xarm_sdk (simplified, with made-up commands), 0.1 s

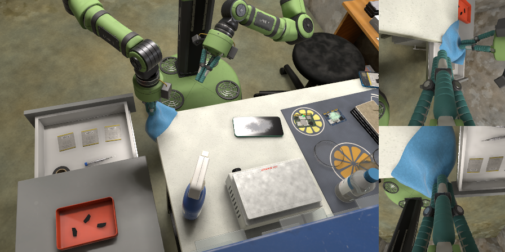R 497 -318 288, 2 0 -100, 48 -88 1, 6. L 453 -152 345, 59 -58 -57, 40 -40 82, 2. Camera 1010 -369 1051, -48 17 -86, 25 97 5
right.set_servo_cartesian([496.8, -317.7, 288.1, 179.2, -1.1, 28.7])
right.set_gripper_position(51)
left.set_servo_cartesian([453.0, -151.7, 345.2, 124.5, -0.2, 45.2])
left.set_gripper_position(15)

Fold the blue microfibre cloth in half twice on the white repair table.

right.set_servo_cartesian([482.4, -317.5, 286.1, 179.4, -0.8, 28.7])
right.set_gripper_position(59)
left.set_servo_cartesian([453.0, -151.7, 345.3, 124.5, -0.2, 45.2])
left.set_gripper_position(0)
